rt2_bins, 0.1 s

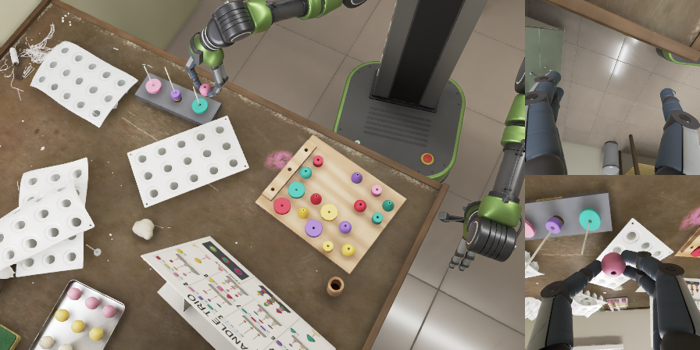R 430 -551 172, 35 -6 -93, 19 98 1, 24, tips 0 -21 145, 12 19 146, -12 20 146. L 627 163 94, 0 0 -100, -100 0 0, 126, tips 0 75 145, 12 -74 147, -12 -74 147. Camera 1074 -136 1357, -35 -16 -92, -28 96 -6

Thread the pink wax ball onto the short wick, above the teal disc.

0 126 122 127 128 128 130 237 128 128 128 128 128 128 128 128 128 128 128 128 128 128 128 0 128 128 128 128 128 128 128 128 128
